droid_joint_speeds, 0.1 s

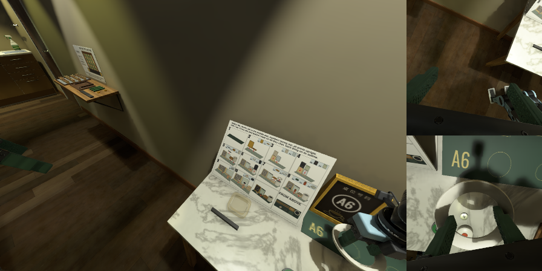R joints 97 85 -94 126 79 -77 51, 342 -402 142, 0 1 -100, -17 -99 -1, 59. L joints 145 98 -92 130 -78 94 -166, 343 421 393, 39 -15 -91, -35 -94 1, 110. Torso joints 459. Base. Camera 166 10 631, 78 9 -62, 12 -99 0

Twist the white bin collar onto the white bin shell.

[-0.06, 0.55, 0.13, -0.27, 0.24, 0.08, -0.63, 0.39, 0.00, 0.00, 0.00, 0.00, 0.00, 0.00, 0.00, 0.00, 0.000, 0.000, 0.000, 0.00]
